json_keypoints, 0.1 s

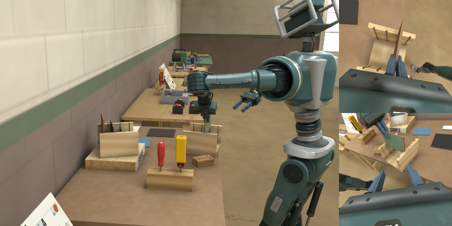R 425 -150 208, 25 81 -53, 95 -30 -1, 60. L 480 82 179, 24 -52 -82, -91 -41 -1, 5. Base. Camera -550 1544 680, 64 -72 -25, -75 -67 1
{"right": {"points": [394.9, -247.8, 271.5, 387.1, -138.4, 208.6, 463.1, -162.2, 208.1]}, "left": {"points": [451.2, 144.3, 277.4, 468.4, 76.9, 178.8, 491.4, 87.3, 179.0]}, "base": [0.0, 0.0, 0.000]}

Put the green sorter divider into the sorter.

{"right": {"points": [395.2, -247.6, 271.5, 387.4, -138.3, 208.5, 463.4, -162.1, 208.1]}, "left": {"points": [451.4, 143.3, 253.8, 470.9, 76.8, 155.3, 489.2, 85.0, 155.4]}, "base": [-0.2, 0.1, 0.000]}
